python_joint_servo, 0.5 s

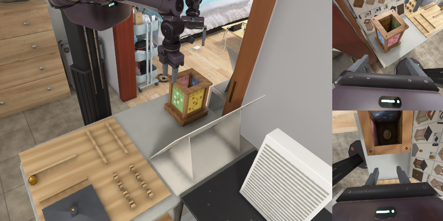R joints 111 25 -117 106 -67 13 105, 450 -86 247, 0 1 -100, 90 -44 0, 51. L joints 105 89 -117 130 -44 9 67, 411 200 267, 29 -58 -76, -90 -44 0, 110. Torso joints 879. Base. Camera 826 -838 814, -34 66 -67, 87 49 4
right.servo_j([1.936, 0.438, -2.047, 1.849, -1.172, 0.230, 1.831])
right.gripper.move(0.051)
left.servo_j([1.826, 1.559, -2.037, 2.270, -0.763, 0.152, 1.164])
left.gripper.move(0.110)
torso.move(0.879)
base.move(0.000, 0.000, 0.000)

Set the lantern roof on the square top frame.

right.servo_j([2.047, 0.824, -2.211, 1.958, -1.193, 0.191, 1.520])
left.servo_j([1.827, 1.561, -2.036, 2.269, -0.765, 0.155, 1.163])
